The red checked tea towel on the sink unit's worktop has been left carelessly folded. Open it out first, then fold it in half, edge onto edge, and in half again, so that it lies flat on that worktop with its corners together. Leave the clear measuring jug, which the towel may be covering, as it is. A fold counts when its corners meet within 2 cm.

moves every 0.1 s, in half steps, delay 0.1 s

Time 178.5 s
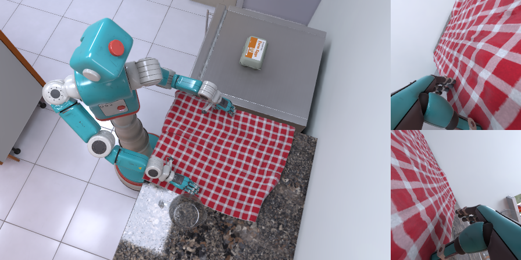C569 R503797304537589471586456475063t510493581i514570582m503570583r492570580l482568568e426759333 L539801385504599510406501535063t510508581i514430581m503431582r491430580l482432568e476781413

R475506513508498527500 Lt500499500
R473506514509498531500
R475506513509500531500 Li501502500
R479506512509500531500 Lt500499500
R483506513508500529500
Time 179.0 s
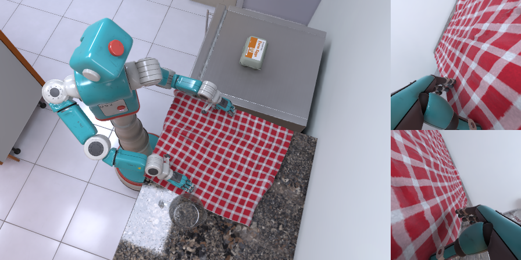C569 R497799307514597478594480474063t511491581i514570582m503570583r492570580l482568568e425755330 L539801385505599510406501535063t510508581i514430582m503430583r491430580l482432568e476781413

R484504511507500523500t499501501 Lt500498500
R488504508507500517500t499502501
R493504504 Lt500498500
Lt500498501i500502501
Lt501497500i499504501m500501500
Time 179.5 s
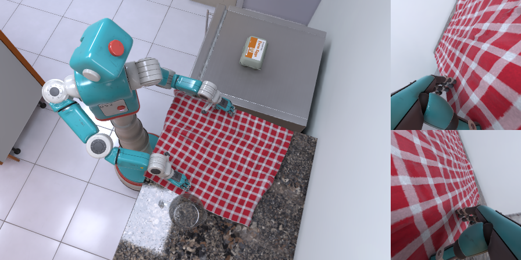C569 R494801308499599484596497473063t510492581i514570582m503570583r492570580l482568568e427753331 L539801385505599509406501535063t510506581i515431582m503430583r491430580l482432568e476781413

Lt501498500i499505501
Li499506501
Li499506502
Li500507502m500500501
Li500508502
hold
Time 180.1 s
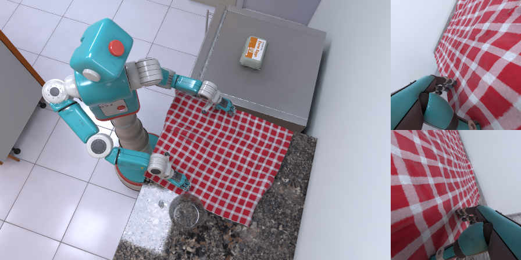C569 R494801308499599484596497473063t510492581i514570582m503570583r492570580l482568568e427753331 L539801385505599509406501535063t510505581i514434583m502431583r491430580l482432568e476781413

Li500508501
Rt500501500
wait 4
Lm500499500
hold
Li500507502
Rt500501500
hold
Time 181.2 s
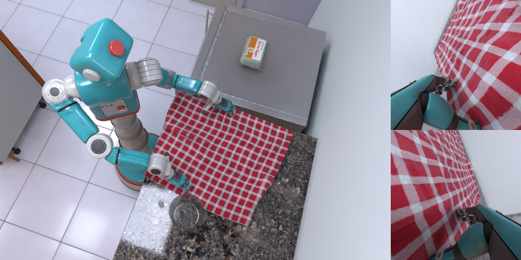C569 R494801308499599484596497473063t510492581i514570582m503570583r492570580l482568568e427753331 L539801385505599509406501535062t510505581i513435583m503431583r491430580l482432568e476781413

Rt500501500 Lt500501501
Lt500503501i501506501
Rt500501500 Li501505501
Rt501502500 Lt500502500
Li501504501
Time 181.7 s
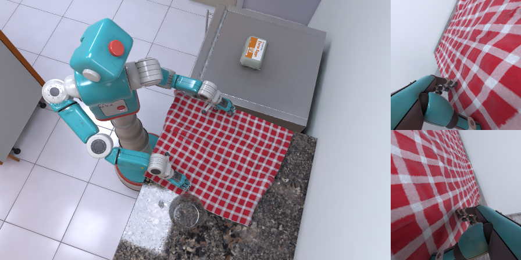C569 R494801308499599484596497473063t510493581i514570582m503570583r492570580l482568568e427753331 L539801385505599509406501535063t510507581i513436583m503430583r491430580l482432568e476781413

Rt501502500
Lt500501500
Li501503501
Li501503500
Li501502500
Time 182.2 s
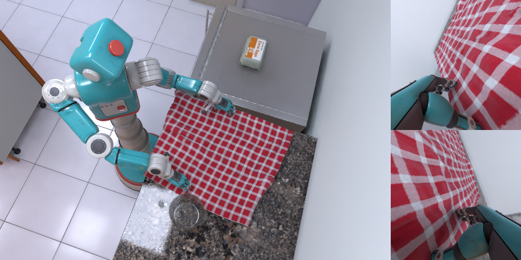C569 R494801308499599484596497473063t511495581i514570582m503570583r492570580l482568568e427753331 L539801385505599509406501535063t510508581i514435584m503430583r491430580l482432568e476781413

Rt500499501 Li501501500
Rt499498501 Lt500499500i501500499
Rt499497500 Li501499499
Li501498499
Li501497499
Li501496498
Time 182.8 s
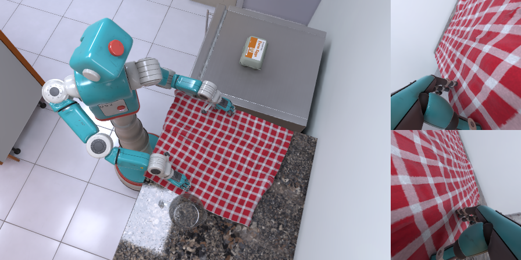C569 R494801308499599484596497473063t510492581i514570582m503570583r492570580l482568568e427753331 L539801385505599509406501535063t510507581i513436584m503430583r491430580l482432568e476781413

Li502495498
Li502495498
R498502501t501500500 Li502495498
R498504501 Li501495498
hold
Rt501501500
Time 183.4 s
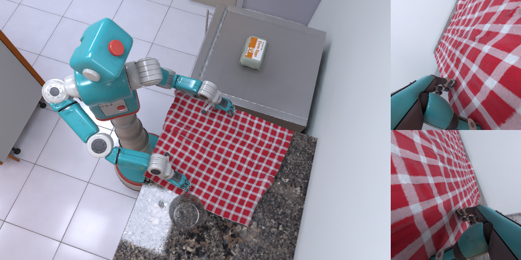C569 R494801308499599484596497473063t510491581i514570582m503570583r492570580l482568568e427753331 L539801385504599509406501535063t510508581i514431582m502429583r491430580l482432568e476781413

Rt501502500 Lm500502500
Li501496499
Rt501503501
R497502503t502503501
R497504503t502504501 Lt500500499
Rt502505501 Lm501503500
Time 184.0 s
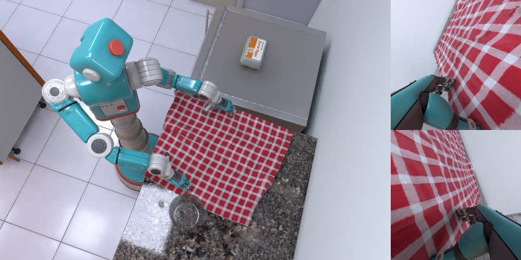C569 R494801308499599484596497473063t509492581i514570582m503570583r492570580l482568568e427753331 L539801385504599510406500535063t510508581i515428581m502429582r491430580l482432568e476781413

Lt501499500
Rt503503501 Lt501498501
Lt501496501i499500500m500503501
Li499501500
Lm500503502
Ri501499500 Li499502501
Rt504503500
R493504504500500500500 L492502502m501504501
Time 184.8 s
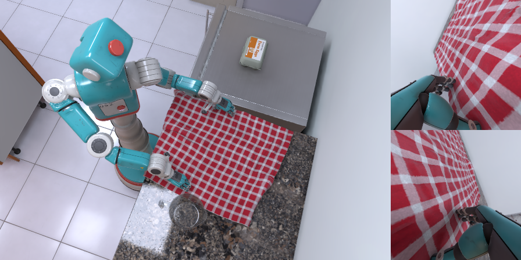C569 R494801308499599484596497473063t509492581i514570582m503570583r492570580l482568568e427753331 L539801385504599510406501535063t510505581i514429581m502430583r491430580l482432568e476781413

R486502508 L487504504
R480502510501500502500i500499501 L483504507
R475502513t505501501 L479502508
R475502513501500502500 L477502509
R479504512i500497501 L479502508i500502500
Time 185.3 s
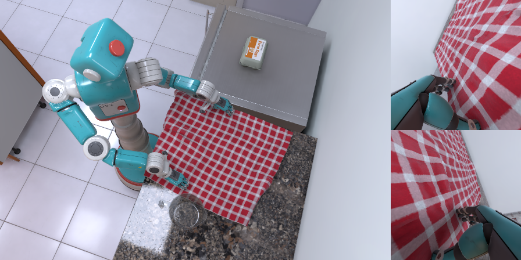C569 R490801310497599484596499473063t511495581i514571582m503570583r492570580l482568568e422754328 L536801386504599510406500535063t510504581i514430582m503429583r491430580l482432568e473781414

R485504506t503500500 Li501502501
R491504505
Ri500497501 Lm500504501
Ri500496501
Rt502500500
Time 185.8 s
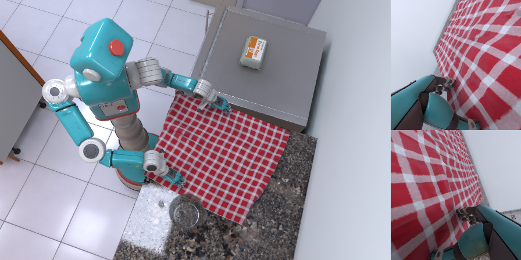C569 R489801312496599484596499473063t512495581i514571582m503570583r492570580l482568568e421754327 L534801386504599510406501535063t510504581i514431582m503430583r491430580l482432568e471780414

hold
Rt501500500i500496501
hold
R496494501i500495501 L495494504502502501500
R499484498501502502500i500495501 L495484504504506501500
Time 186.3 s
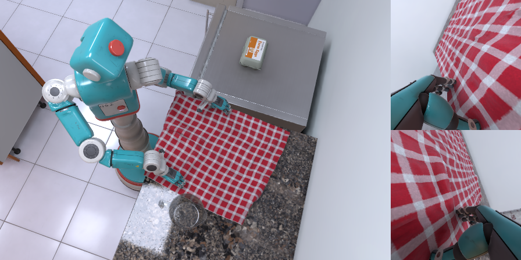C569 R489801312496599484596499473063t511495581i514569582m503570583r492570580l482568568e420754327 L534801386504599510406500535063t510504581i514431582m503431583r491430580l482432568e472780415

R506482492t499500500i500497501 L493480504t500502500m500501500
R515488487500502500500t498498500i500503500 L491488505t499503500i499499499m500498499
R514494490i500504499 L490496503t499503500m500497499
Rt499498500
Lt500501500
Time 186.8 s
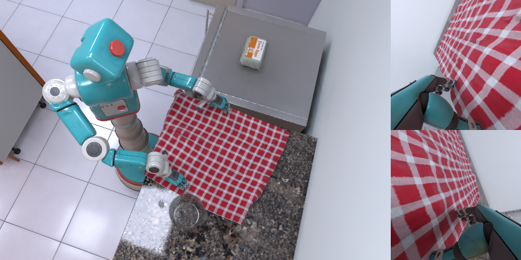C569 R492798309495599485596500472063t510493581i514568583m503570583r492570580l482568568e424752328 L533799387504599511407500538063t510507581i514433583m503431583r491430580l482432568e471780416

Ri500502499 Lm500499500
hold
hold
hold
R498500501
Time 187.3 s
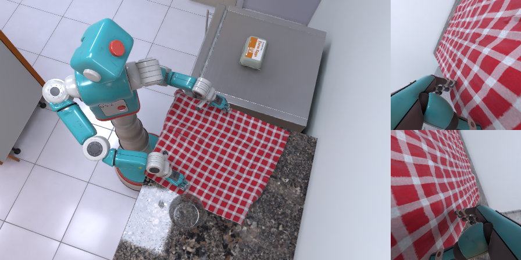C569 R492798309495599485596500472063t510492581i514567583m503570583r492570580l482568568e424752328 L533799387504599511407499538063t510508581i513433583m503430583r491430580l482432568e471780416

hold
hold
hold
hold
hold
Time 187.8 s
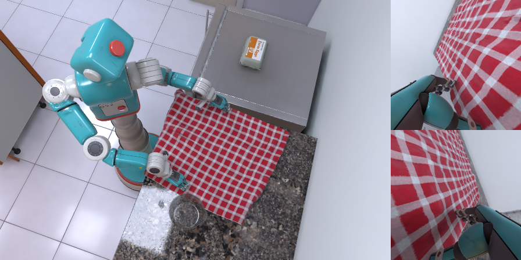C569 R492799309495599485596500472063t510492581i514567583m503570583r492570580l482568568e424752328 L533799387504599511407500538063t510508581i513432583m503430583r491430580l482432568e471780416

hold
hold
R496498501500504500500 L499498502500502500500
R494500502500508500500 L499500502
R492502500500514500500 L499504504500502500500
R492504500500516500500 L499506504500504500500
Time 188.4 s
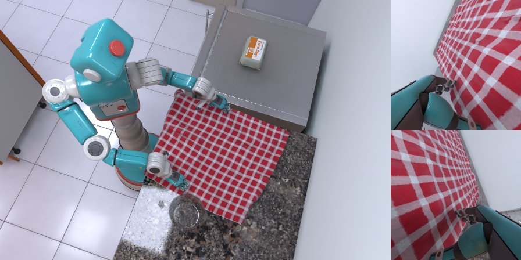C569 R492799309495599485595500468063t510492581i514568583m503570583r492570580l482568568e424753328 L533799387504599511408499539063t510508581i513431582m503430583r491430580l482432568e472780416

R494508500500514500500 L501508502
R494510502499508498500 L501510502
R494508502 L498508501499500498500
R496502501
hold
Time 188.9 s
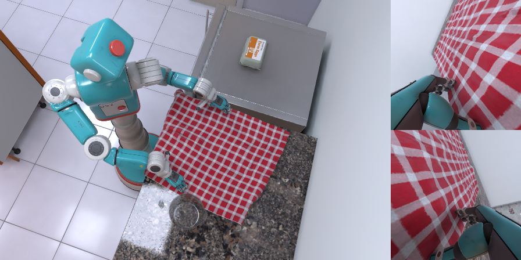C569 R491801308494599485592499460063t510492581i514569582m503570583r492570580l482568568e424754329 L534801387505599511408500540063t510508581i513431582m503430583r491430580l482432568e471780416

Li501499500
hold
Ri501501500 L499500502
R497502503 L499504502
R497504503
hold
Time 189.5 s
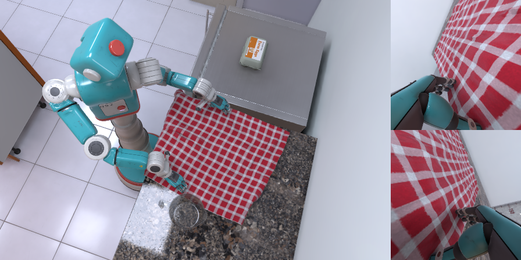C569 R491801308494599485592499461063t510492581i514570582m503570583r492570580l482568568e425754329 L534801387505599511408500540063t510508581i514430582m503430582r491430580l482432568e471780416

Ri501500500 L498504501
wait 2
R496504501
hold
Ri501499500 Li501501500
Lm500501501
hold
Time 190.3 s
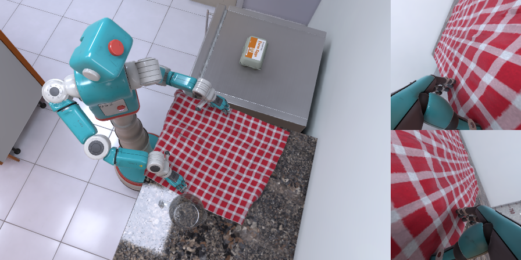C569 R491801308494599485592499461063t510492581i514570582m503570583r492570580l482568568e425754330 L534801387505599511408500540063t510508581i514430582m502430582r491430580l482432568e471780416

Lt501499500i501502501
Rm499500500 Lt501498500
R496506501t500509502i501495501m500495500r500495500l500496502 Lt500490502i500509501m500505500r500506500l500504502
Rt500509501 Li500508501
R496504501m500495500l500496502 Lt500490501r500506500l500504502
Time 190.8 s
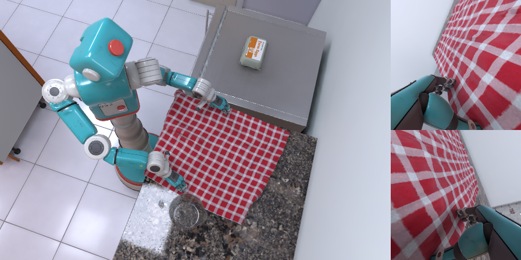C569 R491801308495599485592499461063t510492581i513569582m503570583r492569580l482567568e425754330 L534801387506599511408501540063t510507581i514430582m502430583r491431580l482433568e471780416

Rm500494500r500496500l500495502 Li500507501m500505500r500506500l500505502
Rt501507500i500497500m500495500r500496500l500495502 Li500507500m500505500r500506500l500505502
Rt501506500i501500500m500495500r500496500l500495501 Lt501493500m500505500r500506500l500505501
Rt502506500i500502499m500495500r500496500l500495500 Lt501493500i500507500m500505500r500506500l500505500
Rt502507500m500495500r500495500 Lt501493500i500508500m500505500r500506500
